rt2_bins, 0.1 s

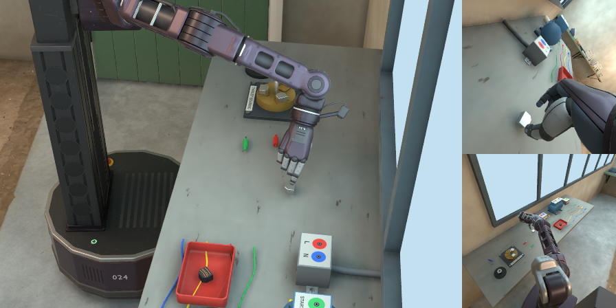R 487 -558 56, -14 4 -99, -28 -96 0, 22, tips 12 15 104, 13 63 106, 5 36 62, -8 34 56, -18 32 50. Base. Camera 322 -1759 1148, 1 76 -65, 100 -2 -1

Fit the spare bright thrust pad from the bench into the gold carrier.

0 128 128 128 128 128 128 187 128 128 128 128 128 128 128 128 128 128 128 128 128 128 128 128 128 128
